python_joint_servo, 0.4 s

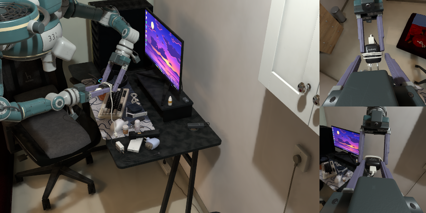R joints 25 38 -73 110 -157 0 -174, 293 75 1284, 37 92 -14, 93 -36 9, 41. L joints 56 53 -65 100 105 -73 -75, 305 103 1282, -15 -60 -78, -93 37 -10, 67. Torso joints 930. Camera 1054 -1221 2156, -31 78 -54, 92 38 3
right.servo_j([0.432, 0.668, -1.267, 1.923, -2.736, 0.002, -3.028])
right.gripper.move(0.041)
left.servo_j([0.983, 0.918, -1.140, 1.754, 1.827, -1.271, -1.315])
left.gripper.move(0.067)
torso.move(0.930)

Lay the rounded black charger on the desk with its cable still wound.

right.gripper.move(0.032)
left.servo_j([0.983, 0.916, -1.140, 1.748, 1.828, -1.276, -1.319])
left.gripper.move(0.043)
